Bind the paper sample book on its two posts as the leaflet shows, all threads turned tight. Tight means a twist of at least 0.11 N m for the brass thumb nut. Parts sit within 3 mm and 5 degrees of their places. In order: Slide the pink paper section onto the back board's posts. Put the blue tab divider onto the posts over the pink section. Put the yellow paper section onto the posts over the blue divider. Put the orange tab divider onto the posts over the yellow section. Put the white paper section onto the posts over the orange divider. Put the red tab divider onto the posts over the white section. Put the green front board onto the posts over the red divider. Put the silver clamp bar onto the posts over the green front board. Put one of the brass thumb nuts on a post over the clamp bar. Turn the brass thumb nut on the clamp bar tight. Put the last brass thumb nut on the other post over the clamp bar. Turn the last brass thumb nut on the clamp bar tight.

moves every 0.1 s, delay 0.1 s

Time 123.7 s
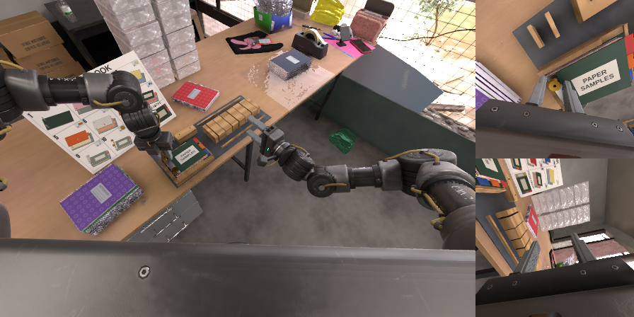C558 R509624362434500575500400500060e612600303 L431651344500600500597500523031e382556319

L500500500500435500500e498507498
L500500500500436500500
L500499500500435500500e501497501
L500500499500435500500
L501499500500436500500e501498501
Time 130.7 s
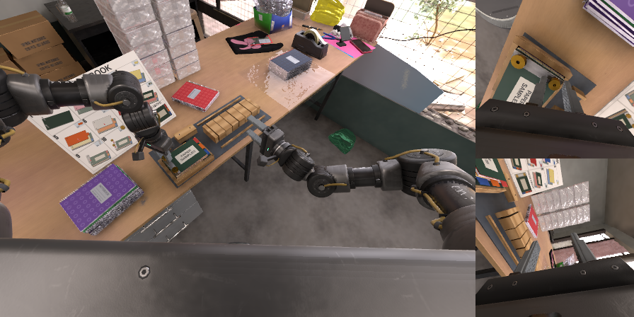C558 R509623362434500575500400500060e612600303 L431651344500600501404499529031e382558318

hold
L500500500
hold
L500500500500504500500
L500500500500525500500
L500500500500548500500e502492502
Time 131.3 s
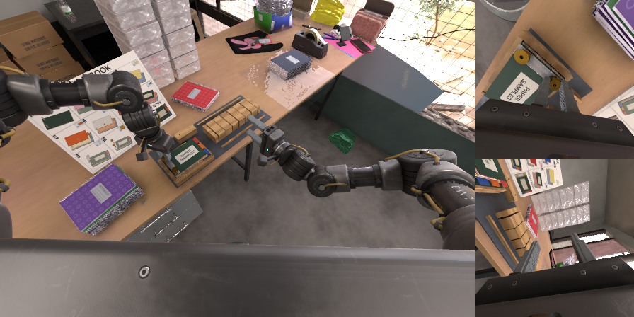C558 R509623362434500575500400500060e612600303 L431651344500600501405499530021e382558318

L500500500499563500500
L500500500499565500500
L500500500500567500500
L500500500500567500500e502491502
L499500500500567500500
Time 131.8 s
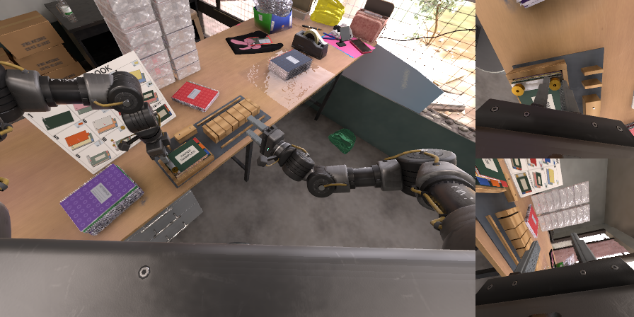C558 R509623362434500575500400500060e612600303 L431651344500600500490500599021e383554319

L499500500500566500500e504488503
L499500501500566500500
L500500501500566500500
L500500501500567501500
L500500501500567501500e506490504
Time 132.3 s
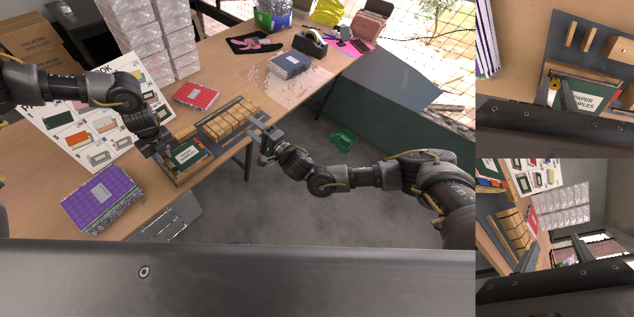C558 R509623362434500575500400500060e612600304 L431651344500600500578500562021e384550321

L500500501500566500500
L500500501500566500500
L500500501500567500500e502499501
L500500501500567500500
L500500501500567500500
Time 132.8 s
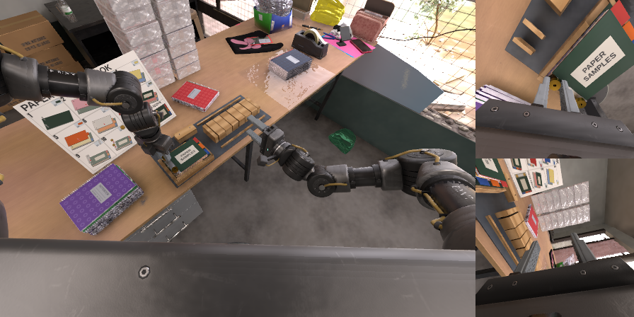C558 R509623362434500575500400500060e612600303 L430651344500600500590500456021e386547321

L501500501500566500500e499501500
L501500501500567500500
L501500501500567500500e499501500
L501500501500567500500e499501500
L501500501500562500500
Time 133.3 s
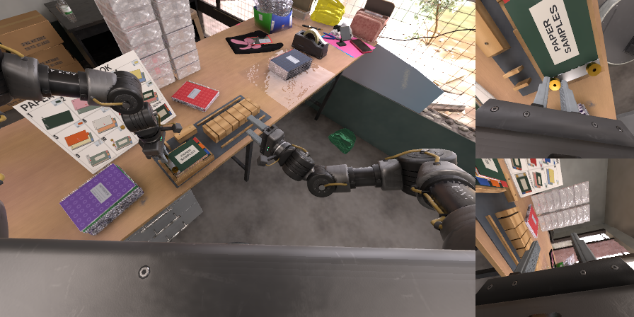C558 R509623362434500575500400500060e612600303 L431651344500600500499500400021e386547322

L501500501500541500500
L501500500500519500500
hold
hold
L501500500500500500510
hold
